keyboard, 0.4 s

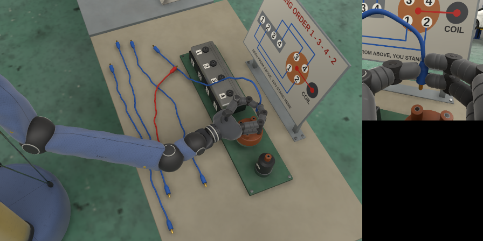R 256 1062 698, 84 -1 54, 54 0 -84, 5, tips 0 -15 158, 15 11 160, -15 15 160. Base. Camera 1251, -1 85 52, 100 1 0

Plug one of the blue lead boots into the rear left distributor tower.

> a4 f19 k1 l1 x5
